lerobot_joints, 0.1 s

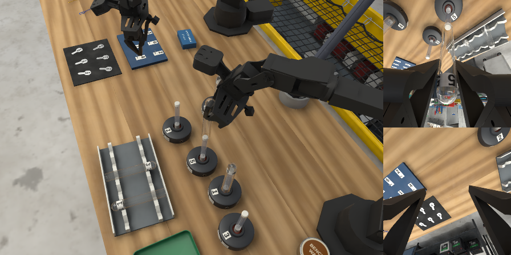R joints 36 44 27 2 111 59, 485 -157 203, -3 1 -100, 39 92 0, 66. L joints 44 -2 94 -1 58 1, 390 161 243, 37 -34 -86, 67 74 0, 22. Camera 575 558 782, -20 -55 -81, -96 29 4
{"right_j1.pos": 35.7, "right_j2.pos": 43.6, "right_j3.pos": 26.5, "right_j4.pos": 2.0, "right_j5.pos": 111.0, "right_j6.pos": 59.0, "right_grip.pos": 100, "left_j1.pos": 43.5, "left_j2.pos": -1.9, "left_j3.pos": 93.9, "left_j4.pos": -0.9, "left_j5.pos": 57.7, "left_j6.pos": 1.3, "left_grip.pos": 34}

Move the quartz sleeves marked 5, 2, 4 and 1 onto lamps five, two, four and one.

{"right_j1.pos": 35.7, "right_j2.pos": 43.6, "right_j3.pos": 26.5, "right_j4.pos": 2.0, "right_j5.pos": 111.0, "right_j6.pos": 59.0, "right_grip.pos": 100, "left_j1.pos": 43.7, "left_j2.pos": -1.9, "left_j3.pos": 97.0, "left_j4.pos": -1.4, "left_j5.pos": 54.5, "left_j6.pos": 1.8, "left_grip.pos": 28}
